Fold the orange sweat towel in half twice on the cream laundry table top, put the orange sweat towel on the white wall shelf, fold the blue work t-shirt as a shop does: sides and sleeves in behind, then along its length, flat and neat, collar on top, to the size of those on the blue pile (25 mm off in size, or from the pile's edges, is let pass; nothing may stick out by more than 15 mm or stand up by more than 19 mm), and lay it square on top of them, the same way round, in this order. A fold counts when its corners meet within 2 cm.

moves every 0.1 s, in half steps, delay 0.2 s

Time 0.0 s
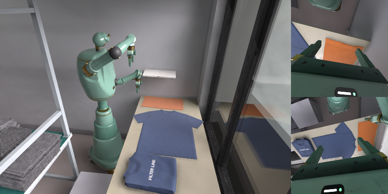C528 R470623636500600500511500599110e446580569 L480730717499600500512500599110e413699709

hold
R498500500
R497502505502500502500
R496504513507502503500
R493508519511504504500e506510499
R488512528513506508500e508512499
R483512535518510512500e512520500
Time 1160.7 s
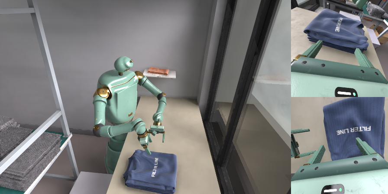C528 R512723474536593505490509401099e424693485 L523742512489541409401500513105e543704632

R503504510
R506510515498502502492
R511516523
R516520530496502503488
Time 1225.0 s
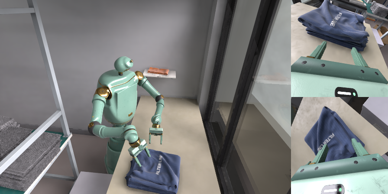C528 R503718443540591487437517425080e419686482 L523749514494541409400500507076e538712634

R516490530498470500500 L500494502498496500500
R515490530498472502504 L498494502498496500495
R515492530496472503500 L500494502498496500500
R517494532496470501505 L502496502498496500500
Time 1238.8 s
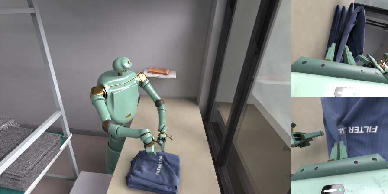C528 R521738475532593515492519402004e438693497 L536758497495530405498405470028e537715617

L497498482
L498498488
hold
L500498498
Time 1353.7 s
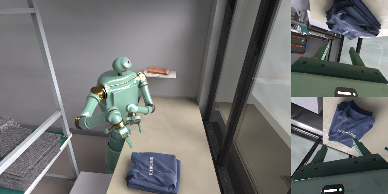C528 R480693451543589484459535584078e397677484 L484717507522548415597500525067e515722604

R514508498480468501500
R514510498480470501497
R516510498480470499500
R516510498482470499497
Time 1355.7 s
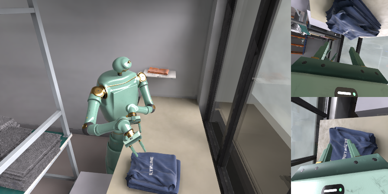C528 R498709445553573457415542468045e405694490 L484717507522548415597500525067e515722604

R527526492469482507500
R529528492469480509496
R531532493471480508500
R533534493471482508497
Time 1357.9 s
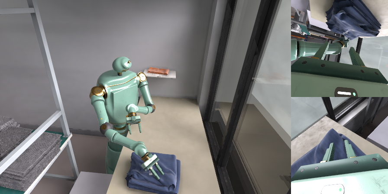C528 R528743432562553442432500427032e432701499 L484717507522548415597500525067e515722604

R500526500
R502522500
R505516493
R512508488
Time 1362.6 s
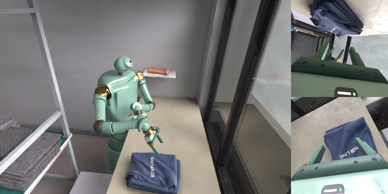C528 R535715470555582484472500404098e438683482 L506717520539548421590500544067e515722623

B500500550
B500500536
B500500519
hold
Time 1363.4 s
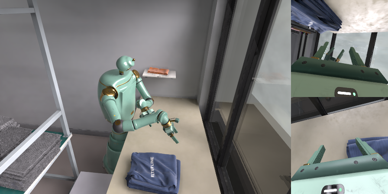C528 R560715491557582495491500400098e459683484 L522717534553548430580500560067e513722636

R488498471497508496487
R479500455497514492500
R475500439497520490488
R473502425496524488500
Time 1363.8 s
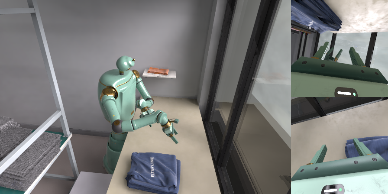C528 R559714487558581492487499401085e455683483 L522717534553548430580500560067e513722636

R472504417494526487488
R471508413494528487500
R475510415494528485488
R478514416494528485500
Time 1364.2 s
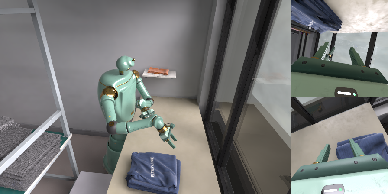C528 R553715471562575478469498405061e446684480 L522717534553548430580500560067e513722636

R480516418494528487488
R482518418494528487500
R486522419494526487495
R488534421497520490500
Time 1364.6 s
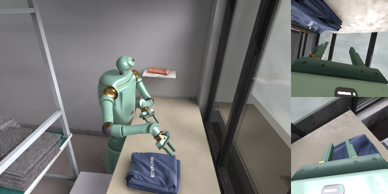C528 R548719452564567462449499414037e441686479 L522717534553548430580500560067e513722636

R491544426497512492500
R495560436497506496500
R498570446
R502562459
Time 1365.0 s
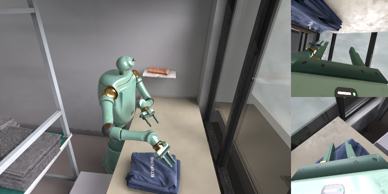C528 R546727435562562452439500421032e443689481 L522717534553548430580500560067e513722636

R502544473
R500522488
hold
hold
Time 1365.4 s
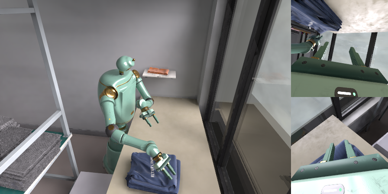C528 R546739427562562452439500421032e447692483 L522717534553548430580500560067e513722636

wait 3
R502498502
hold
R502498502
hold
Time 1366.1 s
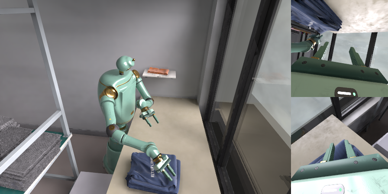C528 R546739427562562452439500421032e447692483 L522717534553548430580500560067e513722636

hold
hold
R500506500
R500514500
R498524500
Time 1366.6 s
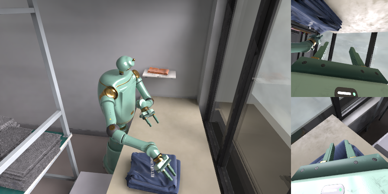C528 R547740427562562452439500421032e448692484 L522717534553548430580500560067e513722636

R498530500
R500532500
R502530500
R502526500
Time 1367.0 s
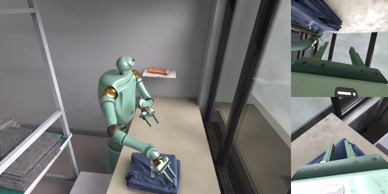C528 R547746427562562452439500421032e450695485 L522717534553548430580500560067e513722636

R502520498
R507514493
R514508488
R514502488
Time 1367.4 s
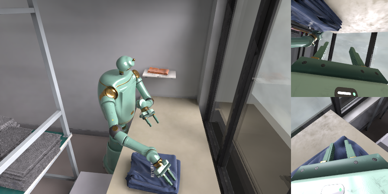C528 R547751427562562452439500421032e453696487 L522717534553548430580500560067e513722636

R511496492
R506490497
R500484500
R498474500
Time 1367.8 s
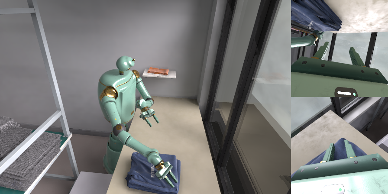C528 R550751424562562452439500421032e458695489 L522717534553548430580500560067e513722636

R498466502
R496462503
R494464503
R496470503
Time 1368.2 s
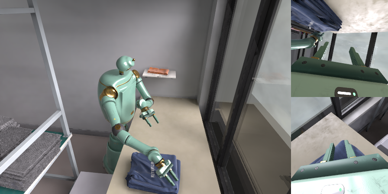C528 R550745425562562452439500421032e455693486 L522717534553548430580500560067e513722636

R498478502
R498488502
hold
R500498500
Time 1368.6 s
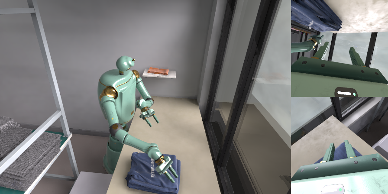C528 R549740425562562452439500421032e452691485 L522717534553548430580500560067e513722636

R500498500
R498496502500500500505
R493486507
R488472514502500502512
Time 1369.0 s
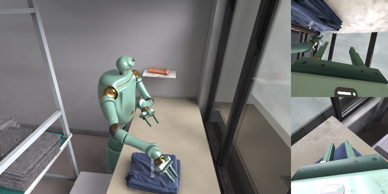C528 R549739425562562452439500421032e452691485 L522717534553548430580500560067e513722636

R479456523505500503500
R472444530505500505512
R461440536505498509500
R451440541508496511513
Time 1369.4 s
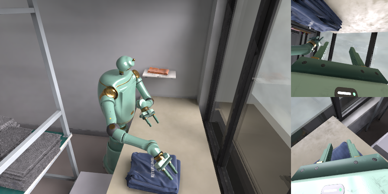C528 R546732428561564453438500421058e444688481 L522717534553548430580500560067e513722636

R442446547508492513500
R436452550510488515513
R431458553510486515500
R427464553510484515510
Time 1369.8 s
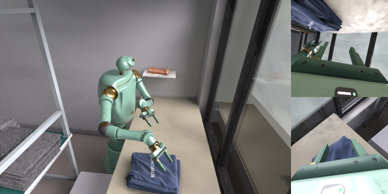C528 R533719439557572459443499418084e431680477 L522717534553548430580500560067e513722636

R426474549510486515500
R433480542510488515505
R448488534508492511500
R463494524505494507500
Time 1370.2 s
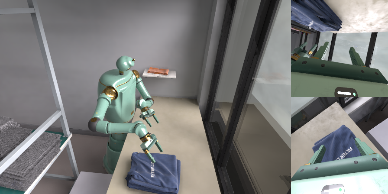C528 R520713448553578468450499413099e417671476 L522717534553548430580500560067e513722636

R480498513
hold
hold
hold
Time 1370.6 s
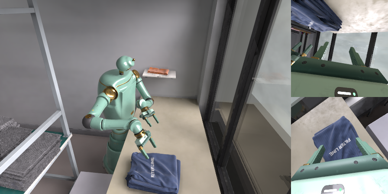C528 R513712452551582472453499412099e413668476 L522717534553548430580500560067e513722636

R512500512502498500492
R528502526502494500474
R546506540500492502500
R562512552500488502477
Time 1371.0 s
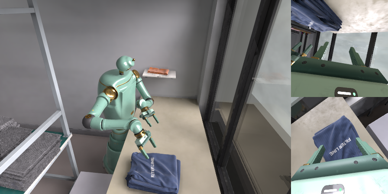C528 R515712454551582474454500411077e416670476 L522717534553548430580500560067e513722636

R572522562500486500500
R573530570500486500477
R569536571500484500500
R564542567500484500480
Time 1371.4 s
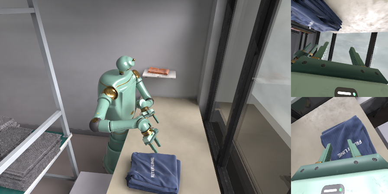C528 R529716466552582479462500407036e429678476 L522717534553548430580500560067e513722635

R558548564500484500500
R550550564500484500495
R541558561500490500500
R536564555500494500500
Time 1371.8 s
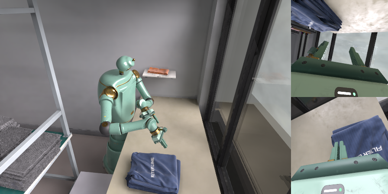C528 R542726480554583485474500403000e442686480 L522717534553548430580500560067e513722635

R527568547
R522564539
R512552529
R507536519
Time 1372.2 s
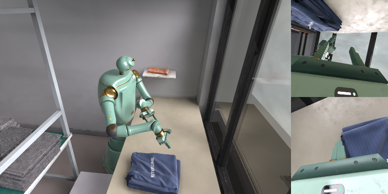C528 R550740491554583488478500402000e449694485 L522717534553548430580500560067e513722635

R502518512
R500506502
hold
hold
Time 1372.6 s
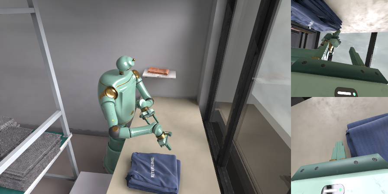C528 R551747495554583488478500402000e450697487 L522717534553548430580500560067e513722636

hold
hold
R498498500
hold
R498498500
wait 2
R500506500
R500516500
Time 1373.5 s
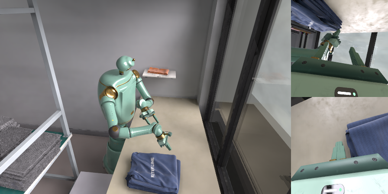C528 R551747495555583488478500402000e450697487 L522717534553548430580500560067e513722636

R498524500
R498530502
R500526502
R500520498
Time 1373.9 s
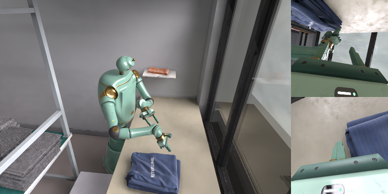C528 R551752495554583488478500402000e450699488 L522717534553548430580500560067e513722636

R498510484
R494502471
R493496469
R497496478
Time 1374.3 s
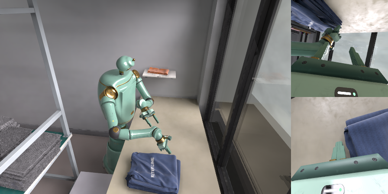C528 R551755491554583488478500402000e450699488 L522717534553548430580500560067e513722636

R498490488
R500482498
R498470502
R499464504
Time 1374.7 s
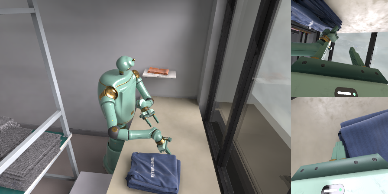C528 R550753489555583488478500402000e449698487 L522717534553548430580500560067e513722636

R501460508
R501462510
R501468508
R501478506
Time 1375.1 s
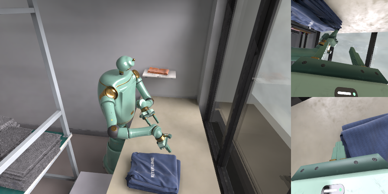C528 R550745490555583488478500402000e449695485 L522717534553548430580500560067e513722636

R501488504
hold
hold
hold
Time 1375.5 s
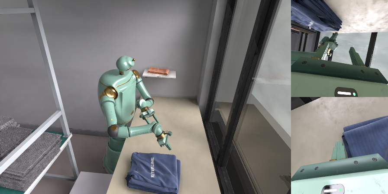C528 R550742491554583488478500402000e449694485 L522717534553548430580500560067e513722636

R502498488500502498510
R504496473497504494515
R506494459497506490500
R509494450496508486512
R509496454496510484500
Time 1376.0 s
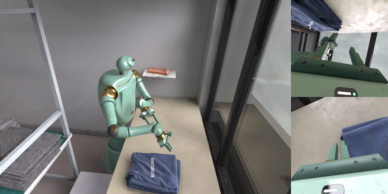C528 R551742487556581486476500403015e448694484 L522717534553548430580500560067e513722636

R509500466496510486500
R507524481497506490500
R505550493
R510554497
